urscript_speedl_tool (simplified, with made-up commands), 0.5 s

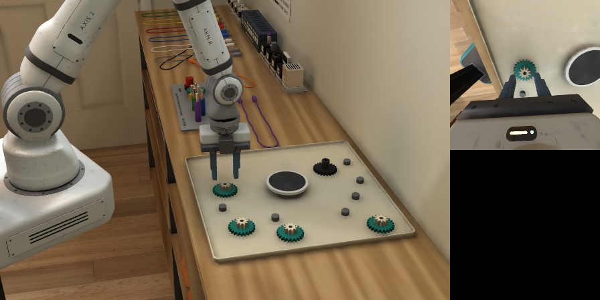R -7 782 1265, 0 100 0, 99 0 10, 39. Base. Camera 837, 0 49 87, 100 1 0

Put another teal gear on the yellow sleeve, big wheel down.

speedl(in_tool([0.000, 0.000, 0.057, 0.00, 0.00, 0.00]), a=5)
rq_move(164)
set_base([0.000, 0.000, 0.000])
